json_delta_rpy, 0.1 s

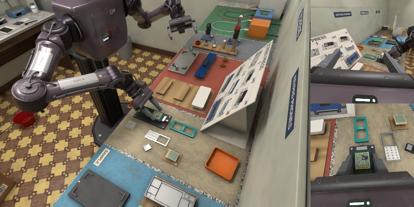R 485 -137 46, 73 8 -68, 11 -99 0, 52. L 427 195 267, 63 -78 -7, -77 -61 -18, 110. Base. Camera 844 -577 712, -43 53 -73, 81 58 -6

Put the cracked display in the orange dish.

{"right": {"grip": 0.30}}
